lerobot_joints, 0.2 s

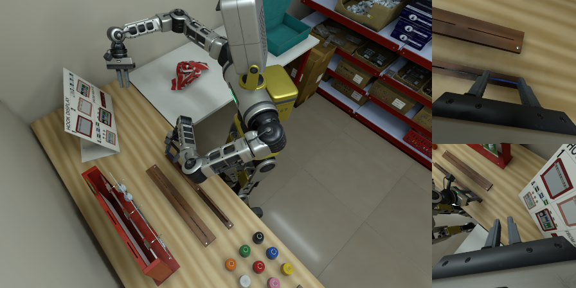R joints 107 58 -100 78 -58 79 -56, 523 -291 324, 14 48 -87, 96 -28 0, 15. L joints 67 1 -104 92 -140 93 123, 402 -32 52, 45 20 -87, 40 -92 0, 59. Torso joints 474. Base. Camera 381 631 1147, -16 -51 -84, -96 29 1
{"right_j1.pos": 106.7, "right_j2.pos": 58.3, "right_j3.pos": -100.3, "right_j4.pos": 77.5, "right_j5.pos": -57.6, "right_j6.pos": 78.6, "right_j7.pos": -56.2, "right_grip.pos": 14, "left_j1.pos": 66.9, "left_j2.pos": 0.7, "left_j3.pos": -104.5, "left_j4.pos": 91.6, "left_j5.pos": -139.5, "left_j6.pos": 92.7, "left_j7.pos": 122.8, "left_grip.pos": 54, "t1.pos": 473.8, "forward.pos": 0.0, "left.pos": 0.0, "turn_left.pos": 0.0}

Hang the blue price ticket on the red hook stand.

{"right_j1.pos": 106.7, "right_j2.pos": 58.3, "right_j3.pos": -100.3, "right_j4.pos": 77.5, "right_j5.pos": -57.6, "right_j6.pos": 78.6, "right_j7.pos": -56.2, "right_grip.pos": 14, "left_j1.pos": 68.9, "left_j2.pos": 2.2, "left_j3.pos": -102.7, "left_j4.pos": 94.4, "left_j5.pos": -137.8, "left_j6.pos": 94.5, "left_j7.pos": 122.0, "left_grip.pos": 49, "t1.pos": 473.8, "forward.pos": 0.0, "left.pos": 0.0, "turn_left.pos": 0.0}
